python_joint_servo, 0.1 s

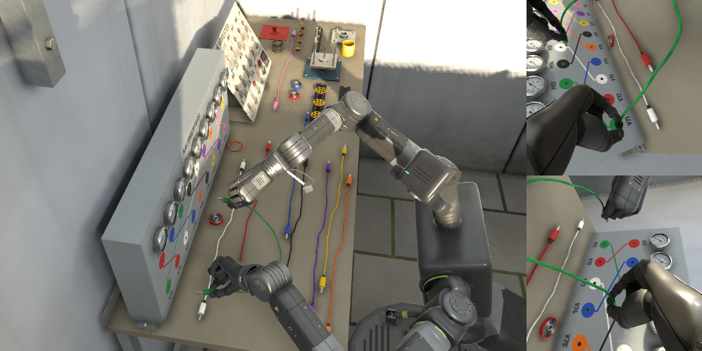R joints 136 22 -93 86 80 -52 -11, 660 11 173, 68 -14 -72, 29 95 9, 1, tips 10 36 123, 16 58 125, 6 45 62, -10 43 56, -22 42 51. L joints 124 55 -84 95 88 -58 -47, 660 254 114, 67 26 -70, -28 96 8, 2, tips 14 -35 124, 19 -58 126, 6 -45 62, -10 -43 56, -22 -42 51. Torso joints 109. Base. Camera 429 893 1182, 12 -70 -71, -99 -16 0
right.servo_j([2.366, 0.385, -1.620, 1.500, 1.396, -0.903, -0.190])
right.gripper.move(0.001)
right.move_thumb(0.010, 0.036, 0.123)
right.move_index(0.016, 0.058, 0.125)
right.move_middle(0.006, 0.045, 0.062)
right.move_ring(-0.010, 0.043, 0.056)
right.move_little(-0.022, 0.042, 0.051)
left.servo_j([2.166, 0.969, -1.472, 1.661, 1.544, -1.008, -0.823])
left.gripper.move(0.002)
left.move_thumb(0.014, -0.035, 0.124)
left.move_index(0.019, -0.058, 0.126)
left.move_middle(0.006, -0.045, 0.062)
left.move_ring(-0.010, -0.043, 0.056)
left.move_little(-0.022, -0.042, 0.051)
torso.move(0.109)
base.move(0.000, 0.000, 0.000)

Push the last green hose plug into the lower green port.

right.servo_j([2.333, 0.344, -1.575, 1.404, 1.504, -0.800, -0.426])
right.gripper.move(0.000)
right.move_thumb(0.019, 0.061, 0.112)
right.move_index(0.021, 0.033, 0.113)
right.move_middle(0.006, 0.045, 0.063)
right.move_ring(-0.011, 0.043, 0.056)
left.servo_j([2.104, 0.973, -1.414, 1.572, 1.718, -0.969, -1.137])
left.gripper.move(0.000)
left.move_thumb(0.018, -0.050, 0.119)
left.move_index(0.018, -0.043, 0.120)
left.move_little(-0.021, -0.041, 0.051)
torso.move(0.108)
